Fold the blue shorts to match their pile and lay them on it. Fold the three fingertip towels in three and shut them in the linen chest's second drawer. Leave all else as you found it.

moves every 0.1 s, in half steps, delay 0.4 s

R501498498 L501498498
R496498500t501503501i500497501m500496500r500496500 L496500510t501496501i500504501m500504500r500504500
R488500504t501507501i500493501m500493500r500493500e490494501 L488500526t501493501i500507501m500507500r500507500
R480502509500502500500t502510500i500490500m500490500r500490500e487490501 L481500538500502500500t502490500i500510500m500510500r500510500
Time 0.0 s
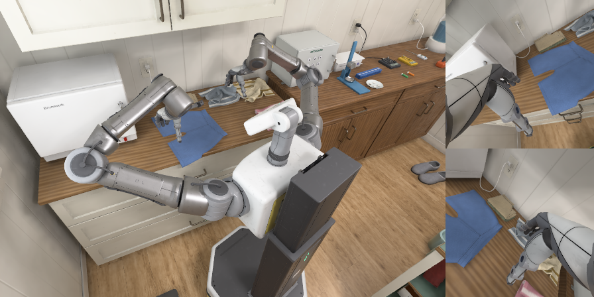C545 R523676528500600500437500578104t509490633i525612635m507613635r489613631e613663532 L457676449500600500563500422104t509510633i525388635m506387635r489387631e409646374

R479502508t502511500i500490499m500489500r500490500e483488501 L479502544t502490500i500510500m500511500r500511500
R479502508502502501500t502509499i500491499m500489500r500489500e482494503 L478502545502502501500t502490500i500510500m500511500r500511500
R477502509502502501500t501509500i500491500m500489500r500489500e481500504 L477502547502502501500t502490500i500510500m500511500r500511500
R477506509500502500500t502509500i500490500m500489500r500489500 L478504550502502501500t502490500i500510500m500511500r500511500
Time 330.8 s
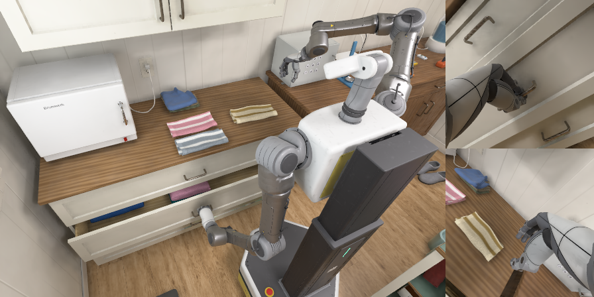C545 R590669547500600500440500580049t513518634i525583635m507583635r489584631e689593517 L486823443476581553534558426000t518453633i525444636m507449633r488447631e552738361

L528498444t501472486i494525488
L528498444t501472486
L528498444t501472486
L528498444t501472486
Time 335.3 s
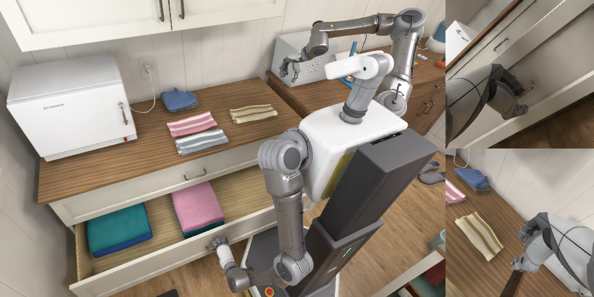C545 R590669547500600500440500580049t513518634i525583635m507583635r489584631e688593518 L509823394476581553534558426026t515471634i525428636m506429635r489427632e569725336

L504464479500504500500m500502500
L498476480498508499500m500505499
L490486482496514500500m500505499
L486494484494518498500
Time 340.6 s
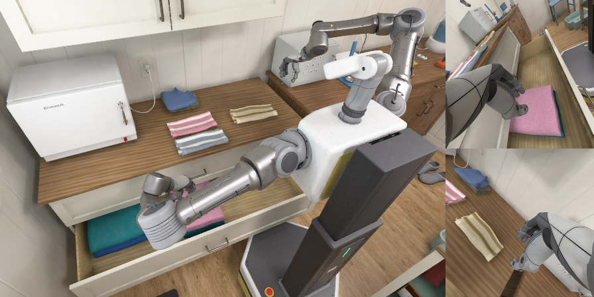C545 R590669547500600500440500580049t513518634i525583635m507583635r489584631e689593517 L468751423507600506430509430026t515471634i525428636m506428635r489427632e468659336

hold
R502500497496504502500
R500504493491510506500
R498506489485516509500
R494508487478524512500e495502504
R492508486473532516500e491500504
R491510485469540518500e494504506
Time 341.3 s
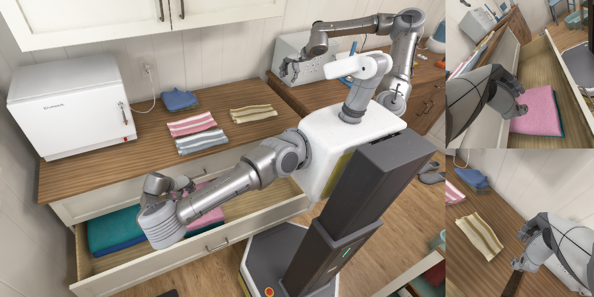C545 R590669547499600499441501581049t513518634i525583635m507583635r489584631e689593517 L468751423507600506430509430026t515471634i525428636m506428635r489427632e468659336

R490512482463546521500e496508507
R487510483457554523500e493510507
R485510486453562522500e492510509
R483510489448568522500e491510511
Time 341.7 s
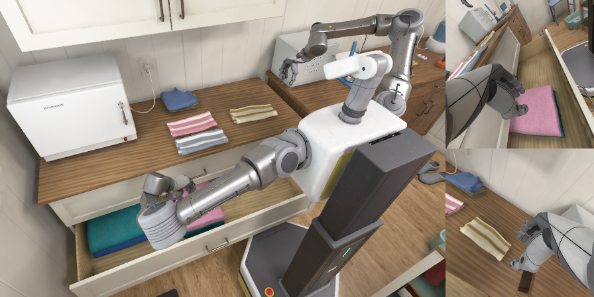C545 R587671543486597482460511591049t513518634i525583635m507583635r489584631e688594518 L468751423507600506430509430026t515471634i525428636m506428635r489427632e468659336

R483510494446576522500e489510510
R484510499442582520500e492512509
R488510504439588518500e492514509
R491512511435594516500e491514511
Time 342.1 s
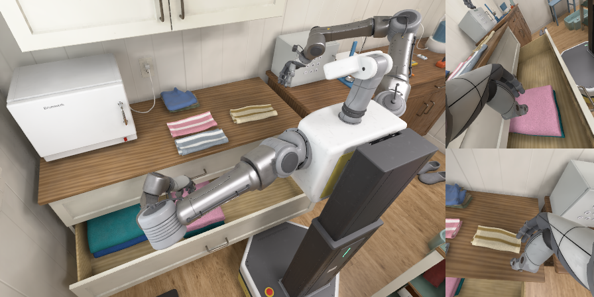C545 R582673539458583463497540592049t513518634i525583635m507583635r489584631e686596520 L468751423507600506430509430026t515471634i525428636m506428635r489427632e468659336

R493514515435596513500
R495518518434598507500
R500522522433600505500
R507524523430602503500
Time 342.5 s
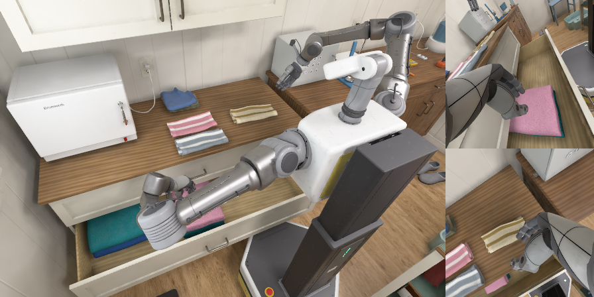C545 R577674539428561467534573560049t513518634i525583635m507583635r489584631e685597521 L468751423507600506430509430026t515471634i525428636m506428635r489427632e468659336

R511526519429602500500
R513526517431600496500
R514528516431598494500
R516528512432594492500
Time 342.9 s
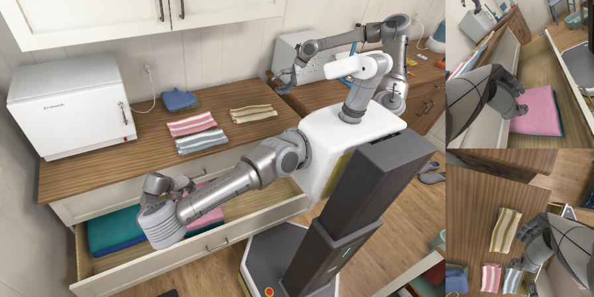C545 R575679546412547509544586473049t513518634i525583635m507583635r489584631e683602524 L468751423507600506430509430026t515471634i525428636m506428635r489427632e468659336

R515526510434590491500
R515524507437584491500
R511522505439580492500
R510518504442574491500e495518508
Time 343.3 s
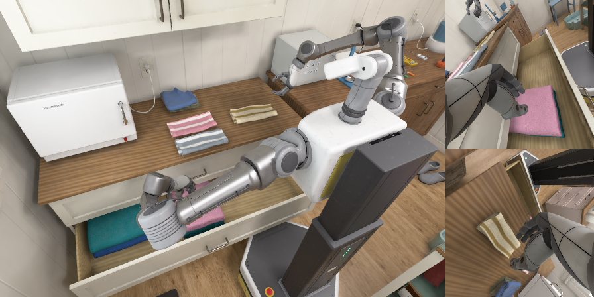C545 R578686551435565540500552415049t513518634i524583635m507583635r489584631e681604526 L468751423507600506430509430026t515471634i525428636m506428635r489427632e468659336

R507514504447568490500e497518508
R506512506452562493500e496514507
R504510505457554494500e497510505
R503506502463546495500e495508504
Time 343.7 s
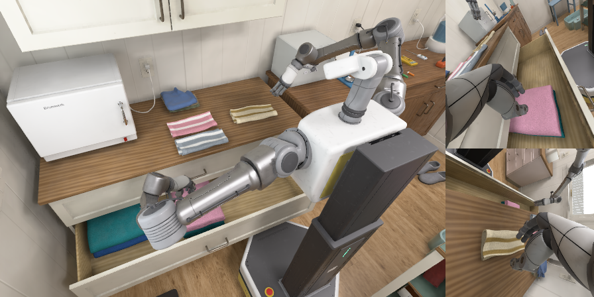C545 R581692553463586536451515414049t513518634i524583635m507583635r489584631e680606527 L468751423507600506430509430026t515471634i525428636m506428635r489427632e468659336

R503506502470536495500
R502504504476528497500
R502502504482522498500e500510504
R502500501489514498500
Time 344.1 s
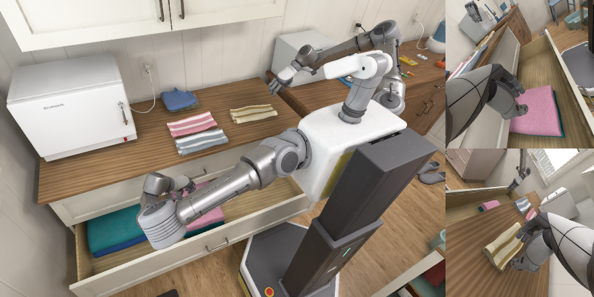C545 R583695553482597513416492446049t513518634i524583635m507583635r489584631e679608528 L468751423507600506430509430026t515471634i525428636m506428635r489427632e468659336

R503500499496506500500
hold
hold
L504494500
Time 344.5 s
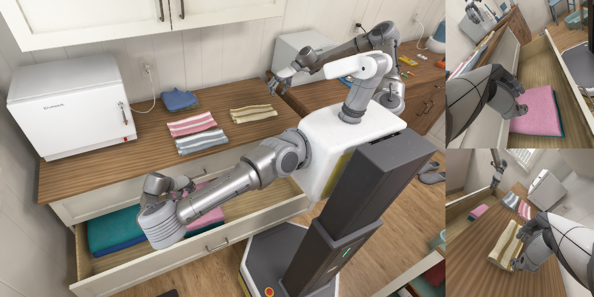C545 R583696554487599497406486470049t513518634i524583635m507583635r489584631e679609528 L468751423507600506430509430026t515471634i525428636m506428635r489427632e468659336

R503500499 L508480505500502500500t499504500i500496500m500496500r500496500
R503504499 L513462513500504500500t499507500i500493500m500493500r500493500e493484507
R502506501 L516454520500504500500t498510500i500490500m500490500r500490500
R500506500 L517452522500504500500i500492500
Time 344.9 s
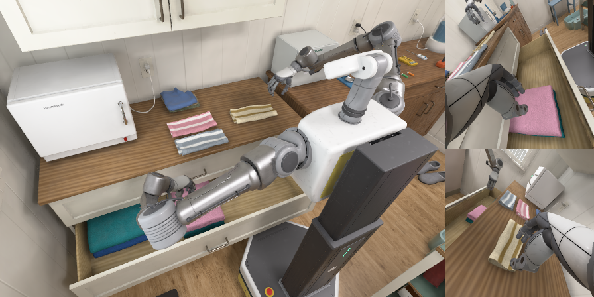C545 R583696554487599496405486472049t513518634i524583635m507583635r489584631e679609529 L468751423507600506430509430026t515471634i525428636m506428635r489427632e468659336

R500508500 L517450525501504498500
R501508498 L519450526501504498500
R501508498 L519450529501504498500
R502508501 L522450533501506498500
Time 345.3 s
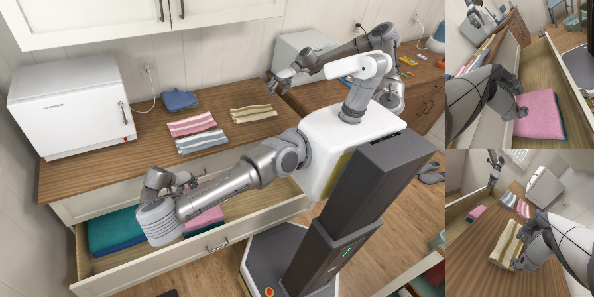C545 R583698554487599496405486472049t513518634i524583635m507583635r489584631e679610529 L471744426507600506428509431043t514478634i525420636m506420635r489419632e466653338

R502508501 L523452534501506498500
R500508500 L524452537503504499500
R500508500 L526452541503504499500
R500508500 L527452543501506498500
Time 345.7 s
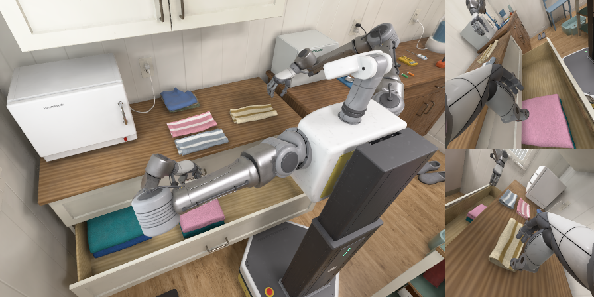C545 R582700554487599496405486472049t513518634i524583635m507583635r489584631e678612530 L475733432508600506426510434048t513481634i525417636m506417636r489417632e463647342

R500510500500498500500 L529454547501506498500
R500512500 L529454552501506498500
R502512501 L531456555502506497500
R502510501 L532460558504506498500
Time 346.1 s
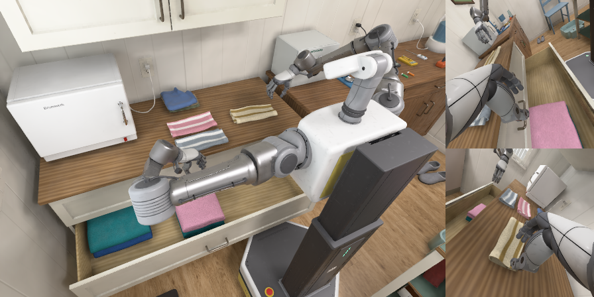C545 R582702554487599496405486471049t513518634i524583635m507583635r489584631e677613530 L480723441509599507423511437048t513481634i525417636m506417636r489417632e461643347

R500508500 L532466558504506498500
R501510498 L532470561501504498500
R500512500 L531476563501504498500
R500512500 L532480565501504498500
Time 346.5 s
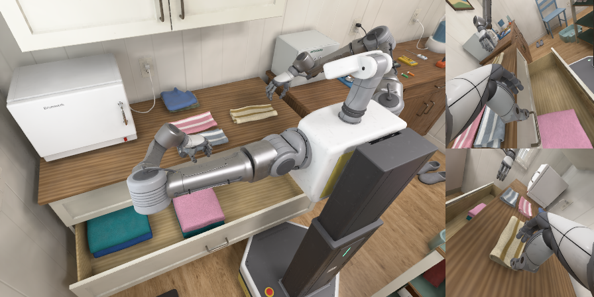C545 R582704555487599495405486471049t513518634i524583635m507583635r489584631e677615531 L485715452510599507421512440048t513481634i525417636m506417636r489417632e458646354

R500510500 L531484567501504498500
R500508500 L531484567502506501500
R500510500 L531486570502506501500
R500510500 L532488573
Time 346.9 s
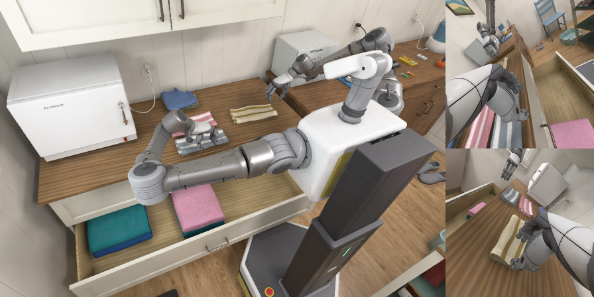C545 R581707555487599496405486471049t513518634i524583635m507583635r489584631e676617532 L492708465511599507418514444048t513481634i525417636m506417636r489417632e454653367

R500510500500498500500 L531490570500504500500
R499510497 L531490570502504501500
R499510497 L530492569502504501500
R500510500 L531494567503504499500
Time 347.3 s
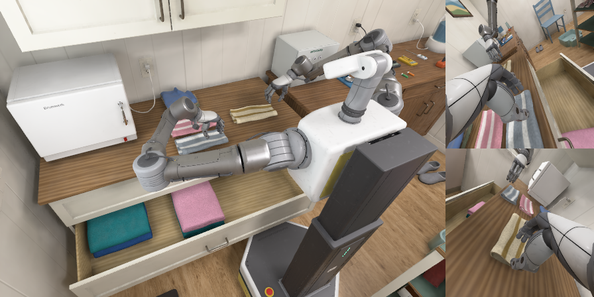C545 R581710555487599496405486471049t513518634i524583635m507583635r489584631e675619532 L499706481512599507416514447048t513481634i525417636m506417636r489417632e452661384

R500510500 L535498565503504499500
R500510500 L535502565502504501500
R500508500 L534506566502504501500
R498508499 L534508566502504501500e532522577
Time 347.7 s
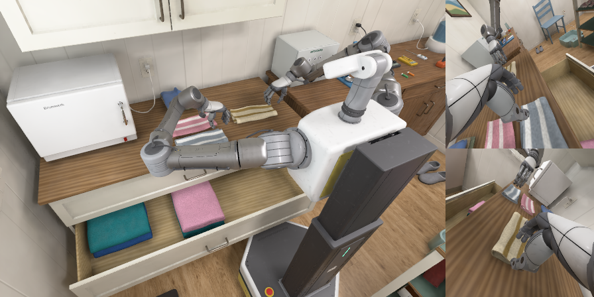C545 R580713555487599495406486470049t513518634i524583635m507583635r489584631e674621533 L506704499512599506414514450048t513481634i525417636m506417636r489417632e455666407

R498508499 L534512562502504501500
R499510497 L533512559502504501500
R499508497 L531514555502504501500
R500508500 L530516550
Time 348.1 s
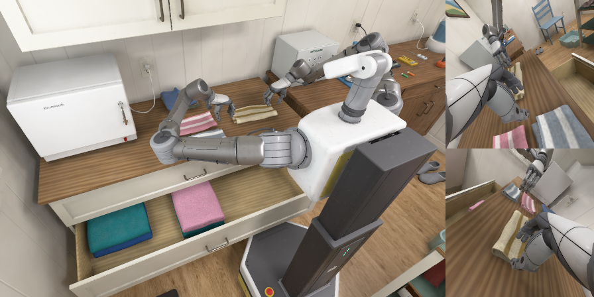C545 R580715556487599495406486470049t513518634i524583635m507583635r489584631e674623533 L512705512513599506413514453048t513481634i525417636m506417636r489417632e458668420

R500508500 L525518542503504499500
R499506497 L521520537
R498506499 L518524531500502500500
R498506499 L514528526
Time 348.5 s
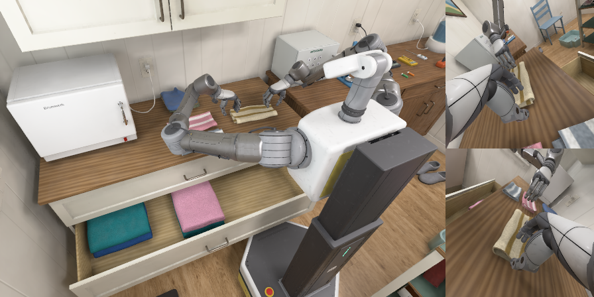C545 R579717556487599495406486470049t513518634i524583635m507583635r489584631e673625534 L520709527512599505411514456048t513481634i525417636m506417636r489417632e467672437

R499506497 L512536522
R499504497 L511538516
R499502497 L506524506
L503506499
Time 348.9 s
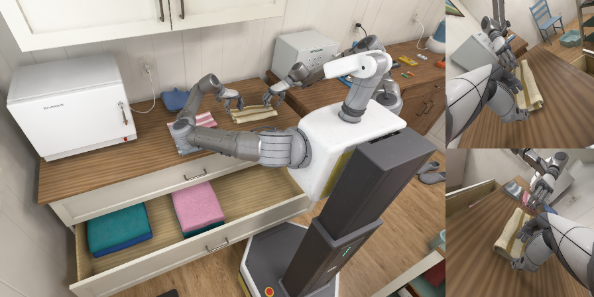C545 R579720556487599495406486470049t513518634i524583635m507583635r489584631e672626534 L525714536513599505410514458048t513481634i525417636m506417636r489417632e473675445

hold
hold
hold
hold
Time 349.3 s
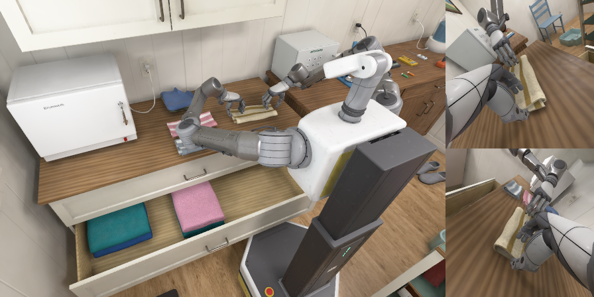C545 R579721556487599495406486470049t513518634i524583635m507583635r489584631e672627534 L527721539513599505410514458048t513481634i525417636m506417636r489417632e476677447

L499498497
L498498496
hold
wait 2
R501506498 L499506497
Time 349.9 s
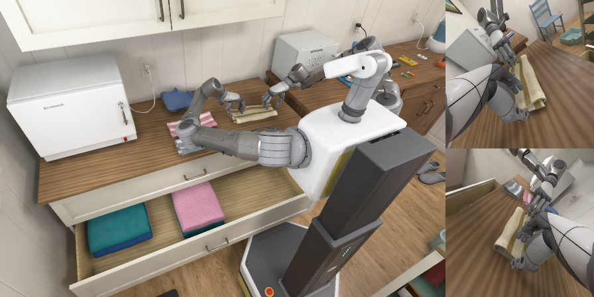C545 R579721556487599495406486470049t513518634i524583635m507583635r489584631e672627534 L527721539513599505410514458048t513481634i525417636m506417636r489417632e476677446

R499514497 L499514497
R498518499 L499518497
R498516499 L498518496
R499516497 L499516494
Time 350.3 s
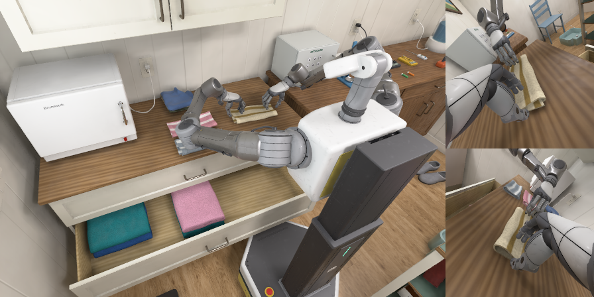C545 R579721556487599495406486470049t513518634i524583635m507583635r489584631e672627534 L526721539513599506410514458048t513481634i525417636m506417636r489417632e476677446

R500516496 L500514496
R500510496 L499510497
Rt500501501m500501500
hold
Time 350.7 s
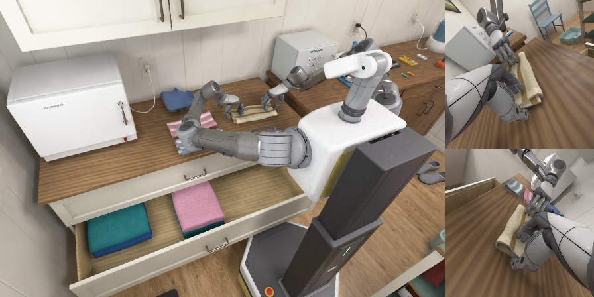C545 R579725556487599495406486470049t513518634i524583635m507582635r489584631e671631535 L526725538513599505410514458048t513481634i525417636m506417636r489417632e476680446

Ri501500501 Lt500501500i500501500
Rt500502500i501499500m500499500r500498500 Lt500498500i500502500m500502500r500502500
R498508496t501505500i500496500m500496500r500495500 L503506499t501495500i500505500m500505500r500506500
R496508495499500502500i500495500r500495500 L504506500501500498500
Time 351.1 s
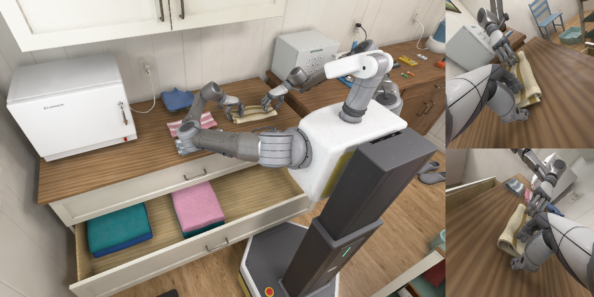C545 R579726556487599496406486470048t513518634i524583635m506583635r489584631e671631535 L526726538513599506410514458048t513481634i525416636m506417635r489417632e477680446

R495508497m500496500r500495500 L506506499i500506500m500505500r500506500
R496508495498500503500t501505500i500495500m500495500r500495500 L506506499501500498500t501496500i500506500m500506500r500506500
R494508494t501505500i500494500r500495500 L504506500t501496500i500506500r500506500
R494508494500500504500t501505500i500495500m500496500r500495500 L504506500501500498500i500506500m500506500r500506500
R493508496t501506500i500494500m500495500r500495500 L504506500t501496500i500507499m500506499r499506499
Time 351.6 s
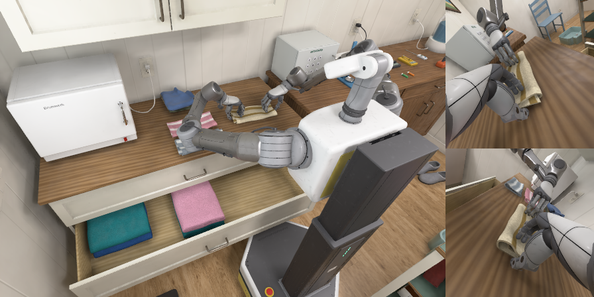C545 R578726556487599496406486470046t513519634i525581635m506580635r489580631e671631535 L526726539513599506410514458043t514479634i525419636m506419636r489421632e477680446

Rt501506500i500494500r500495500 L506506499499500497500t501496500i500507499m500506499r499506499
R496508495498500503500t501506500i500494500m500496501r500495500 L506506499499500497500t501496500i500507500m500506500r500506500
R494508494t501507500i500493500m500495500r500494500 L504506500501500498500t501495500r500505500
R494508494i500493499m500495500r500494500 L504506500501500498500t501495500i500506500m500505500r500505500
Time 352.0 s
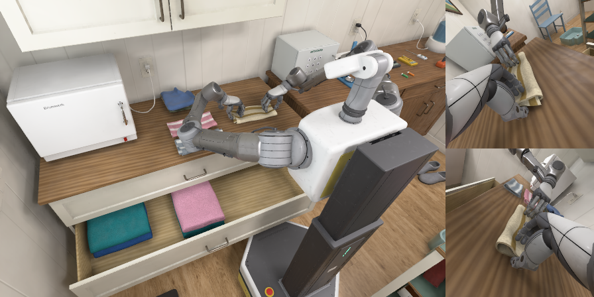C545 R577726556485599496406484470038t514521634i525575636m506575635r489574631e671632535 L528726539514599507410516458035t514475634i525425636m506424636r489428632e477681446

R493508496498500503500t501507500i500492500m500494500r500494500 L506506499t501495500i500508499m500506500r500506500
R495508497t501507499i500493499m500495500r500494500 L506506499499500497500t501495500i500508499
R496508495t501507499i500493499m500495500r500494500 Lt501494500i500507499m500505500r500506500
Rt501507500i500492499m500495500r500494499 L501506498t501494500i500507500m500506500r500506499
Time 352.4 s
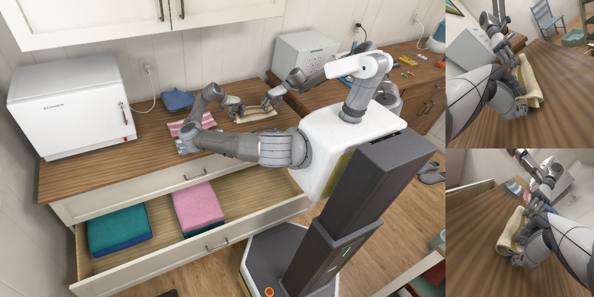C545 R576726555484599495406483470028t514525635i525569636m507570635r489568632e671633535 L529726540516598508411518459025t515472634i525431636m506430636r489435631e478682446

R500508496500500500500i500498499m500495500r500493499 Lt501493499i499502499r500507499
Rt501506500m500495500r500493499 Lt501496499m500504499r500507499
R504508498t501508499m500494499 Lt501490497i499507497r500503499
Rt502509499m500499499r500494499 Lt502484496i499511497m500505497
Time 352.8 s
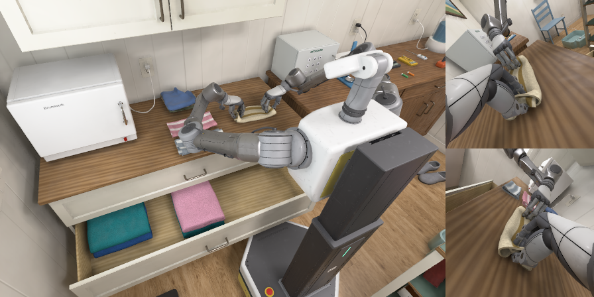C545 R574726555482598494406481470016t515531634i525563636m507564635r489561632e671634535 L530726540518598508411520459017t515469635i526436636m506434636r489440632e478682446

Rt501507499i499498500m500497499r500499499 L498508496t502480494i498513496m500507497
Rt501513496i499494498m499495498 Lt502482494r500504498
Rt502518494i498491497m499493498r500498499 Lt502484495
Rt502519493i499490496m499492497r500496498 Lt501485495
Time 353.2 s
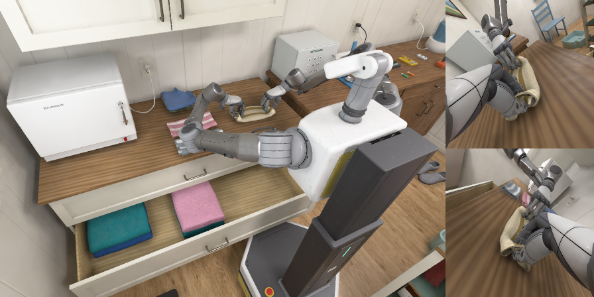C545 R574725555481598494407480470013t516534635i525563635m507562636r489557632e671635535 L530725540518598508411520459014t516466635i525437636m507436636r488443632e478682446

Rt502517494i499490497m500492497 Lt501485495r500503499
Rt501516495 Lt501485495
R503494499t501516495 L498494496t501485495
R503478499t501516495 L499478497t501485495
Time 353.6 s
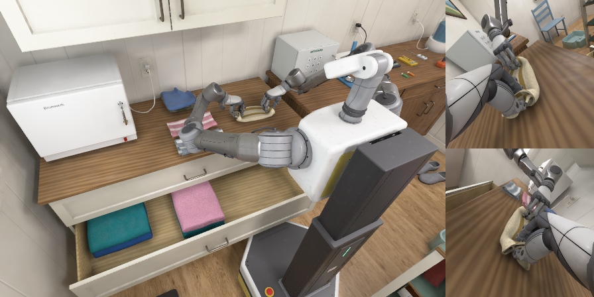C545 R574726554481598494407480470008t517538634i525563635m506563636r489557632e671635535 L530725540518598508411520459009t516462634i525439636m507436636r488443632e478683446

R500464496t501515495r500498499 L499464494t501485495
R498456492t501515495 L496456491t501486495
R490454482501500498500t501515495 L491454480501498503500t501486495
R483454470t501515495 L483454468t501486495
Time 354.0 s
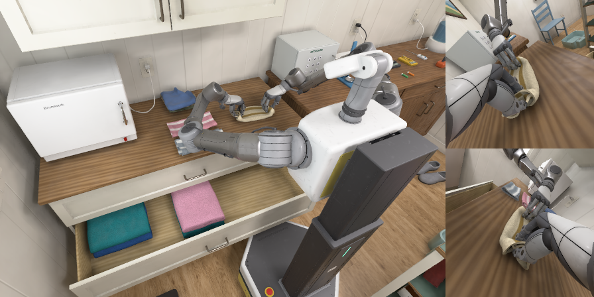C545 R574724555481598494407481470007t517540634i526562636m507563636r489556631e671634535 L530724540518598508411520459008t517462634i525439636m507437635r488444632e478682446

R476460463501498498500t501515495 L475460458499498502500t501486495
R473468457t501515495 L472466451t501486495
R471476456499500497500t501515495 L470474450499498502500t501486495
R471482456499500497500t501515495 L472482451t501486495r501502499
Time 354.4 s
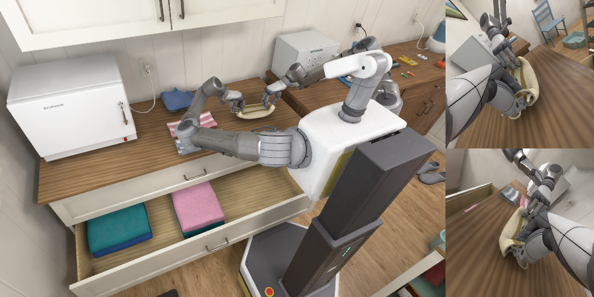C545 R572714551482598495406481470006t517540634i526562636m507562636r489555631e671625534 L529714537516598508411518458007t517461634i525439636m507437635r488445631e473676444

R472486454501498498500t501515495 L471486453497498501500t501486495
R472488454t501515495m499492497 L470488450t501486495
R471490456t501515495 L470488450t501486495
R472492454500498500500t501515495 L470490450499498502500t501486495
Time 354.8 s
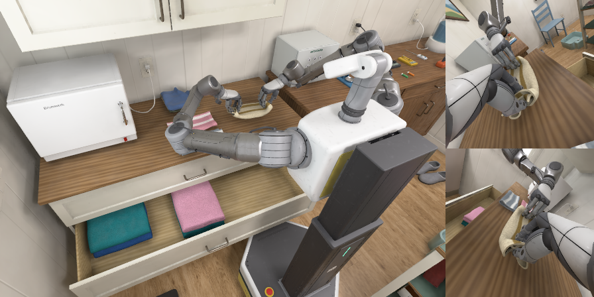C545 R566709543484599494406483470006t517540634i526562636m507562636r489555631e669621534 L523709528515598508411517457007t517461634i525439636m507437635r488445631e468674437

R472494454t501515495 L472494451t501486495e483500456
R473494457t501516495 L472494454t501486495
R475496461t501516495 L473496457t501486495
R478498464501500498500t501516495 L475496461499498502500t501486495
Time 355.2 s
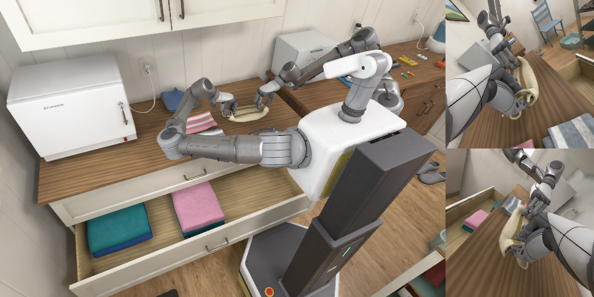C545 R560707534484599495407484469006t517540634i526562636m506562636r489555631e664617534 L517707518515599508412517456007t517461634i525439636m507437635r489445631e462672426

R486498474t501516494i498489496m500491496 L487496473t501486495
Rt502516494 L496498488t501486495
Rt502516494 Lt501486495
Rt501516494 Lt501486495
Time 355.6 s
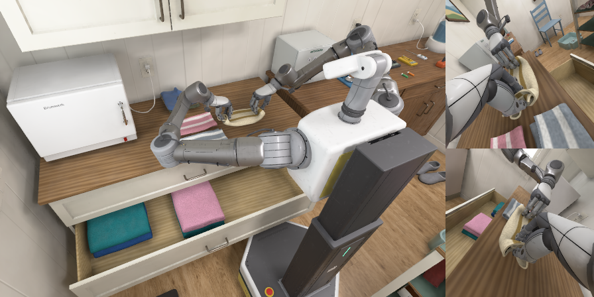C545 R554706525485599495407484468006t517540634i526562636m506562637r489555631e659616534 L511706508514599508412516455007t517461634i525439636m507437635r489445631e458671416

Rt501516494 Lt501486495
R500498496t501516494 L497496493t501486495
R491500480t501516494 L489496476t501486495
R482500465500498500500t501516494 L483498460500498500500t501486495
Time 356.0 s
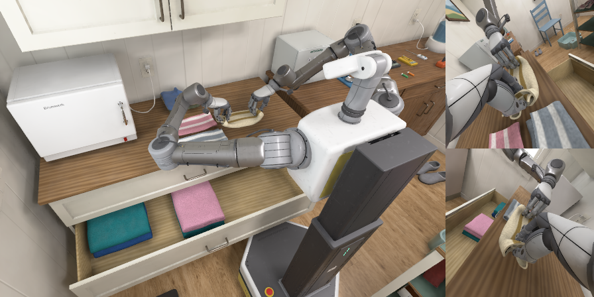C545 R552706523485599495407485468006t517540634i526562636m507562637r489555631e656615534 L510707506514599508412516455007t517461634i525439636m507437635r489445631e457670413

R480498457t501516494 L481498452t501486495
R481498455t501516494 L480498449499498502500t501486495
R482500453t501516494 L480498449t501486495
R482500453t501516494 L481500448t501486495
